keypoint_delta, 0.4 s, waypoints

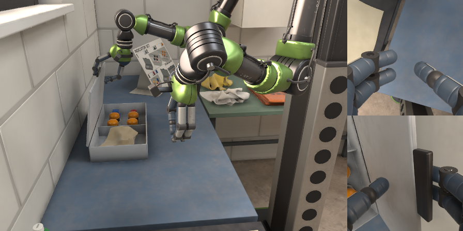R -286 325 1121, -69 72 -6, -72 -69 -6, 36, tips 0 -27 146, 12 26 147, -12 26 147. L 3 331 640, -14 99 -1, -37 -4 93, 19, tips 0 19 145, 12 -17 146, -12 -17 146. Base. Camera 594, 0 41 91, 100 1 0

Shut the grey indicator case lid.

R535508504493493498501498498t500500500i500500500m500499500 L500500500t500501501i500500500m500500500 B500500500
